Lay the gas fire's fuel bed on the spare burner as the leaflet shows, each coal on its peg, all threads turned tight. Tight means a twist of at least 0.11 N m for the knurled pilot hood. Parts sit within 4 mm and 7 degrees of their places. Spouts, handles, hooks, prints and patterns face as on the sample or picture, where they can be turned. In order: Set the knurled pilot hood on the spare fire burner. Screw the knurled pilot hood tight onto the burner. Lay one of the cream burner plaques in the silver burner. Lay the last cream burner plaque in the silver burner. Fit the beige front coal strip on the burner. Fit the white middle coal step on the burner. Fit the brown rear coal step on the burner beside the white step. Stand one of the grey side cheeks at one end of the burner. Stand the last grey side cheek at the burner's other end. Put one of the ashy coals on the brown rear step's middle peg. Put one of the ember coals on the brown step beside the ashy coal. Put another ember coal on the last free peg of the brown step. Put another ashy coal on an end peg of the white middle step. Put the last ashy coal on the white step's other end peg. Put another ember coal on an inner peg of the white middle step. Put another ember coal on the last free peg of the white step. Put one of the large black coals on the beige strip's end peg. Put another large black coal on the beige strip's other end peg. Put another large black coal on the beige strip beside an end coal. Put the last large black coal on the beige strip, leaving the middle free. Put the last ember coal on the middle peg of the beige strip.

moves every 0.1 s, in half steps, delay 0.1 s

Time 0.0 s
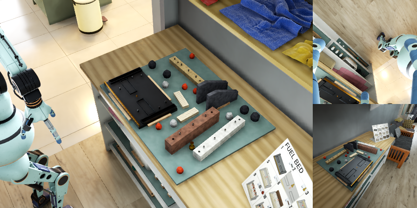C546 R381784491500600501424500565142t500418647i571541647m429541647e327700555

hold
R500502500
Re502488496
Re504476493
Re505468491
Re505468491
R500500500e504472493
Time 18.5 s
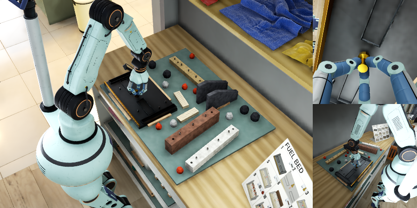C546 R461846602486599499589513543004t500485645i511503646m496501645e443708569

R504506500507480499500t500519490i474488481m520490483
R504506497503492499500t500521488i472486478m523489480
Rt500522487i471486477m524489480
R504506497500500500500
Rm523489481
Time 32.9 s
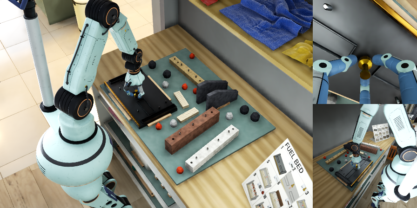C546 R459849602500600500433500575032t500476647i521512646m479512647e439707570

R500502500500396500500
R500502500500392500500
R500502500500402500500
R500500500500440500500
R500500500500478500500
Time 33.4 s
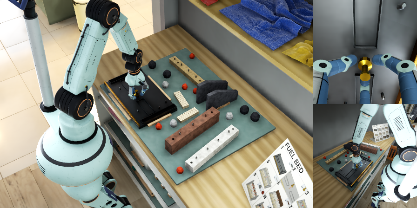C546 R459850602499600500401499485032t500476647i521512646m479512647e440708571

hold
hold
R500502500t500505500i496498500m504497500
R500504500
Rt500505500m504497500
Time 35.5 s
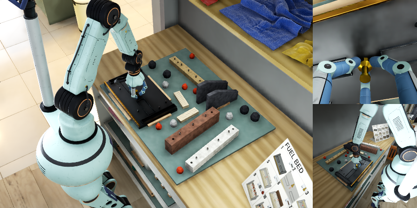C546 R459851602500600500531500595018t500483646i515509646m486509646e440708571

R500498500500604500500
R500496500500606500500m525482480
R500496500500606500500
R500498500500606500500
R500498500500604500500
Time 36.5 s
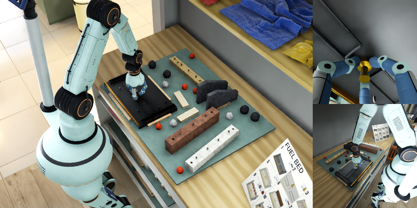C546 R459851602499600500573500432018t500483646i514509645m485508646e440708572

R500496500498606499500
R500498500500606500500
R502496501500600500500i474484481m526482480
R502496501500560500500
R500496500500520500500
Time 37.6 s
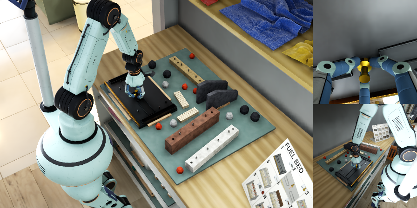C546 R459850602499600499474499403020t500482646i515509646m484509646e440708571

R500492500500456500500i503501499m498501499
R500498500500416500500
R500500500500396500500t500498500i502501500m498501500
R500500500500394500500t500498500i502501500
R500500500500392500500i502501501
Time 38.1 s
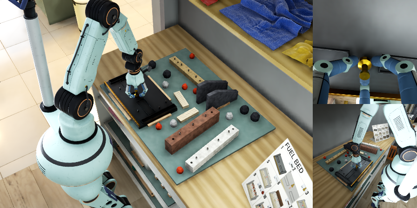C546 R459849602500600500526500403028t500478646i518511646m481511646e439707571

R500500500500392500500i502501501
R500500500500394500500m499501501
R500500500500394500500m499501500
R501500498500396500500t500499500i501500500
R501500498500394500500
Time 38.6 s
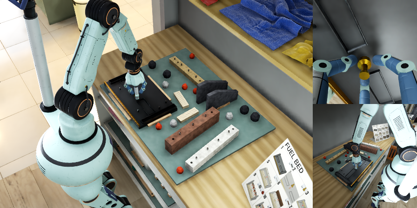C546 R459849602500600500596500471032t500476646i520512647m479512647e439707571

R500500500500394500500
R500500500500394500500
R500500500500396500500
R500500500500396500500
R500500500500394500500
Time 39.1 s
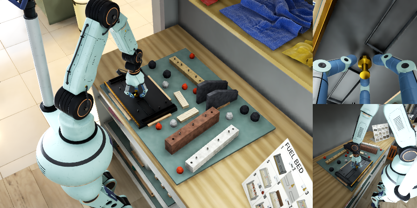C546 R459849602500600500576500565033t500475646i521512647m479512646e440707571

R500500500500392500500
R500500500500394500500
R500500500500394500500
R500500500500394500500
R500500500500394500500
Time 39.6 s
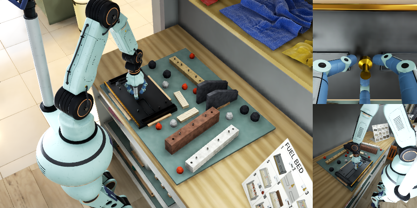C546 R459849602499600500486500599033t500475646i521512647m479512646e440707570

R500500500500394500500
R500502500501392498500
R500502500501392498500
R499502502500394500500
R499502502500394500500
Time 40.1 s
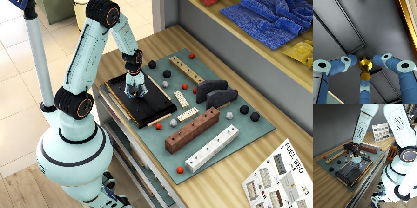C546 R459849602500600500409500541033t500475646i521512647m479512646e440708571

R500502500500402500500
R500500500500438500500
hold
hold
hold
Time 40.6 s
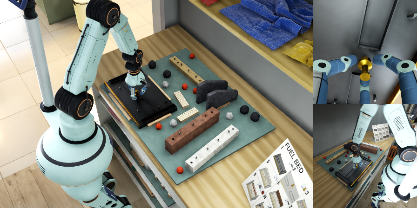C546 R459850602499600500403499474033t500475646i521512647m479512646e440708571

R501502498t500504500i496498500m504498500
R501504498
R500504500i496497500m504498500
Rt500504500i496497500m504498500
Rt500504500i496497500m504498500
R500500500500506500500i498499500m499500500
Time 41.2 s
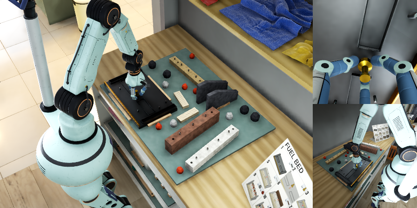C546 R459850602499600500403499475024t500480646i517510647m482510647e440708571

R500500500500544500500t500503498i494497497m506496497
R500502500500584500500t500512494i482490490m517490490
R500500500500602500500t500516491i477488485m523487486
R500500500498606499500t500518491i475487484m524486485
R500498500500606500500t500519490i473486482m525485483
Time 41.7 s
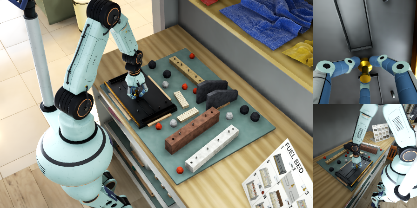C546 R459851602499600500404499527019t500482645i516508646m485509646e440708571

R500498500500606500500t500521488i471485479m527484480
R500498500500608500500
R500498500500606500500m527485481
R500498500500606500500
R500496500500608500500
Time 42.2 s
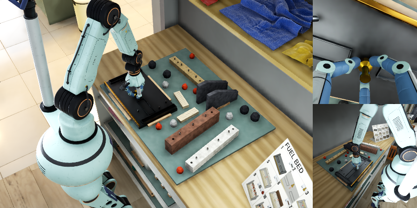C546 R459851602500600500471500596018t500483645i515508646m485508645e440708572

R502498501500608500500
R502498501500606500500
R500496500502606501500
R502498501502606501500
R502498501500606500500
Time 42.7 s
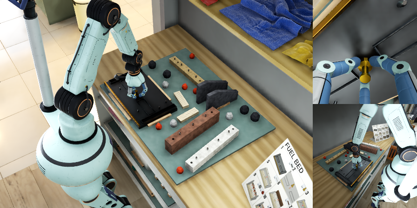C546 R459851602499600500566501575018t500483645i515508646m485508645e440709572

R502496501500606500500
R502496501500606500500
R502496501500608500500
R502496501500606500500
R502496501500608500500
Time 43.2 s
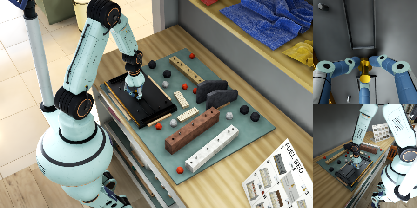C546 R458851602499600500599501485018t500483645i515508646m485508645e440709572

R502496501500606500500
R502496501500606500500m527487481
R502496501500606500500
R502496501500608500500
R503496499500606500500
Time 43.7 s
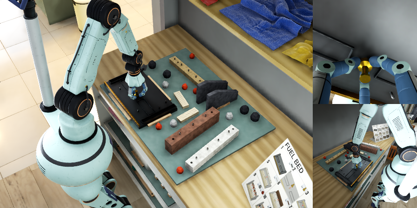C546 R458851602499600500539500408018t500483645i515508646m485508645e440709572

R503496499500598500500
R503496499500562500500
hold
hold
hold
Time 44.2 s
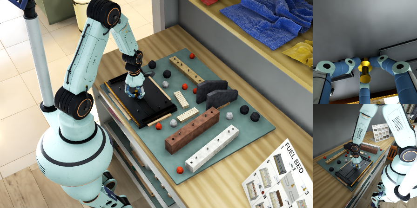C546 R458851602499600500473500404018t500483645i515508646m485508645e441709572

R501494498t500511495i484491491m515493492
R501492498t500501500i499500500m501500500
R503490499t500498500i502501500m498501500
R501490498500492500500t500496500i503502500m497502500
R500492500500456500500t500497499
R500496500498418499500
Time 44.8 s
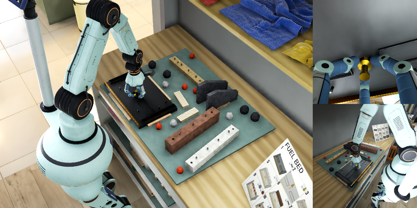C546 R459849602499600500479500402025t500479646i518510646m482510646e440708571

R500500500500400500500t500499500i503502500m499501500
R500500500500398500500t500499501m498501500
R500500500500396500500t500498501m498502500
R500500500500396500500t500498501
R500500500500398500500
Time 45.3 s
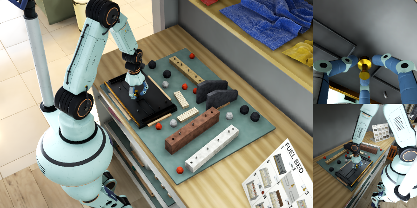C546 R459849602500600499567500426031t500477646i521512646m480511646e440708571

R500500500500398500500
R500500500500396500500
R500500500500398500500
R500500500500398500500
R500500500500396500500
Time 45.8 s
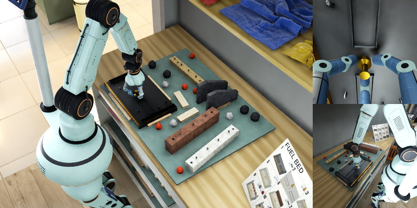C546 R459849602500600500599500514032t500476646i521512646m479512646e440708571

R500500500500396500500
R500500500500396500500
R500500500500396500500
R500500500500396500500
R500500500500396500500
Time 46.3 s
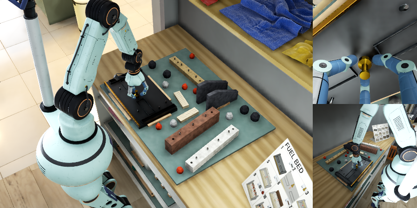C546 R459849602500600500543500590032t500476646i521512646m479512646e440708571

R500500500500396500500
R500500500500396500500
R500502500500398500500
R502502501500398500500
R502502501500396500500
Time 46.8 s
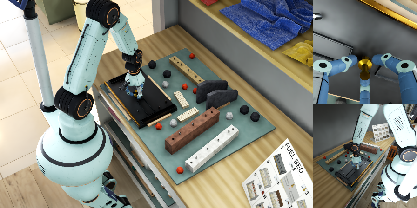C546 R459850602499600500449500586032t500476646i521512646m479512646e440708571

R500502500500396500500
R500502500500404500500
R500500500500440500500
R500500500501480498500
hold
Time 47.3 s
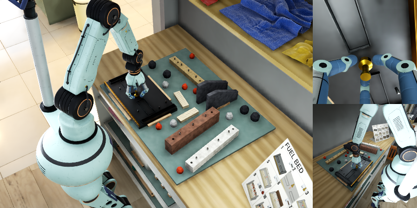C546 R459850602499600500404499527032t500476646i521512646m479512646e440708571

R500500500500500500500
hold
hold
R500502500t500505500i496498500m503498500
R500504500
Ri496498500m503498500
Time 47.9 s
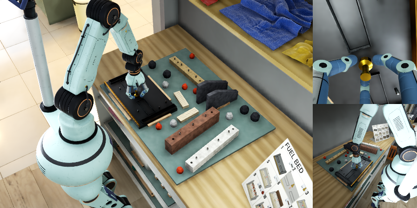C546 R459850602499600500404499527031t500477646i520512646m479512646e440708571

Rt500505500i496498500m503498500
Ri500499500m503498500
R500500500500506500500t500499500m503498500
R500502500500542500500t500504498i494496497m504497498
R498502499500580500500t500513494i482490491m515491492
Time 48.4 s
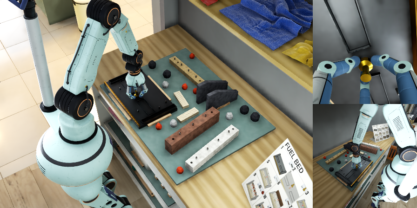C546 R459850602500600500405500533023t500481647i518510647m483510647e440708571

R498500499500596500500t500519491i476488486m520488487
R500498500500600500500t500520489i475487484m522487485
R500498500500600500500t500522488i473486482m525486483
R499498502500598500500t500523487i470485480m527484481
R499498502500598500500
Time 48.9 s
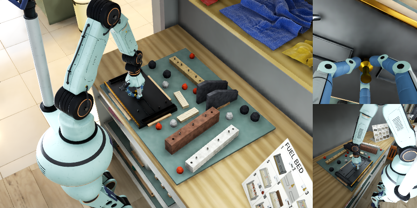C546 R459851602500600500468500595018t500484646i516508646m485509646e440709572

R501498503502600501500
R501498503502602501500
R501496503500600500500
R501496503500600500500
R502498501501598498500
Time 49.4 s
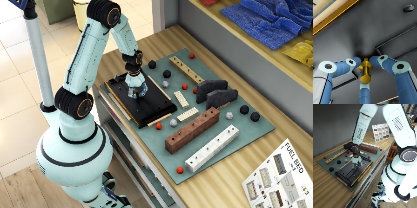C546 R458851602499600499558501582018t500484646i516509646m485508646e440709572

R502498501501598498500
R502498501500600500500
R503498499500598500500
R503498499501598498500
R503498499501600498500i469489480
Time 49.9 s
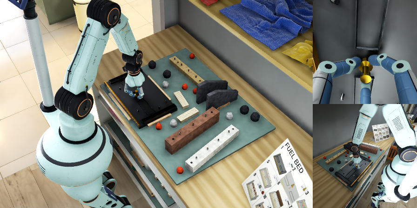C546 R458851602499600499600501502018t500484646i517505646m487510645e440709572

R502496501500600500500i467492480m523481481
R504496502500600500500i466494480m521479482
R504496500500594500500i465496480m519477482
R504496500500560500500i465498480m518475482
R504496500500522500500t501522487i464501480m516472481
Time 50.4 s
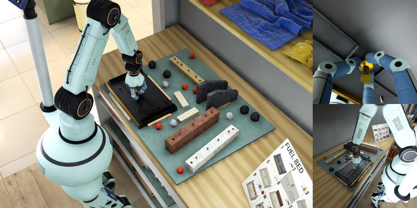C546 R458851602499600500566500425018t500484646i519499645m492515645e440709572

R505496498t501522487i464503481m515469481
Rt501522487i463505480m515468480
Rt501517491i470503486m513475486
Rt500506498i491499497m505493497
R505494498t500499500i501500500m499501500
R505492498t500497500i502502500m497502500
R504492500t500496499i503504500m495502500
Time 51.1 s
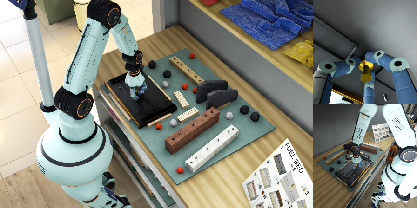C546 R458851602499600500563501422021t500482647i520498645m492516645e440709572

R503490499t500484499i514513500m482506500
R500484500t500478499i515518501m478504501
R500466500500498500500t500482500i511516501m481502501
R507452499500492500500t500493500i504510501
R536448496498476499500i501505501m496499501
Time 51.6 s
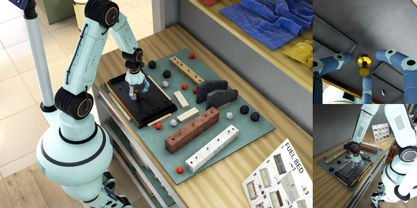C546 R459846602499600500563500422057t500461646i533514646m471521646e438706569

R568454494498460499500t500502501m498499501
R589472494500450500500i500501500
R595488495500444500500
R593498494500442500500
R589502494500442500500
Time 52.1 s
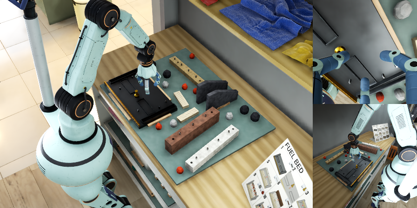C546 R477837601499600500587501450061t500461647i534519647m467519647e442704562

R586504494501442498500
R586504494499442497500
R589508494499442497500
R589514494501444498500
R581526494500450500500
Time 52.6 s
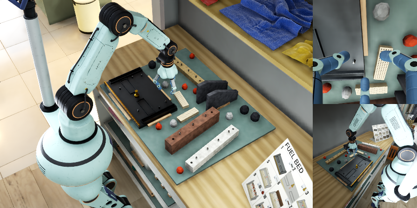C546 R501838599499600500600501503061t500462647i534519647m467519647e454712563

R564534497500460500500
R539538498501470498500
R521536499501480498500
R507522499501490498500
hold
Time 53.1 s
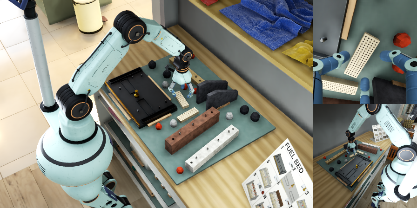C546 R516846599499600500593501537061t500462647i534519647m467519647e465722565

hold
hold
R499512502498500499500
R497524501
R497526501
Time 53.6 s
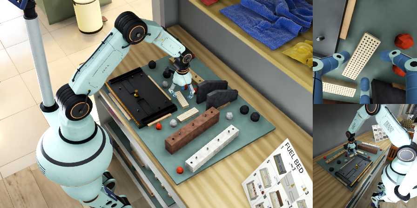C546 R516848598499600500592501539061t500462647i534519647m467519647e465723565

R498520499
R500514500
R500508500
R500504500
hold
